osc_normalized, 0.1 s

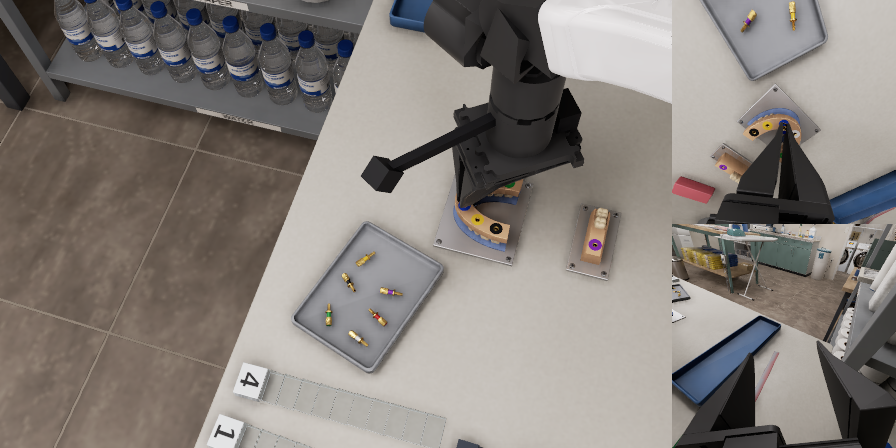R 282 -325 123, 93 28 -25, 35 -88 32, 75. L 385 56 47, 0 1 -100, 41 -91 -1, 5. Camera 390 449 747, 15 -44 -88, -99 -14 -9

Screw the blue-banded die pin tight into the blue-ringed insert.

[0.000, 0.000, 0.000, 0.000, 0.000, 0.000, -1.00, 0.006, -0.005, 0.009, -0.005, -0.005, 0.038, 0.48]
